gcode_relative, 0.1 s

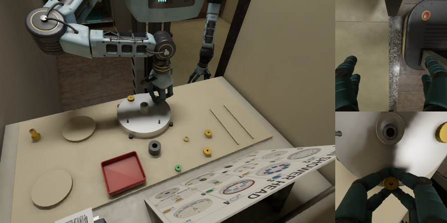R 330 -129 855, 0 0 -100, -92 -38 0, 0, tips 19 -6 131, 19 6 131, -19 6 131, -19 -5 130. L 0 310 578, 0 0 -100, 0 -100 0, 112, tips 19 66 131, 19 -66 131, -19 -66 131, -19 66 131. Base. Camera 818 -359 1358, -60 33 -73, 41 91 8

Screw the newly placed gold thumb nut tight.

T1 G91 G1 X-0.3 Y0.0 Z0.1 A0.0 B0.0 C-12.6 S0.0
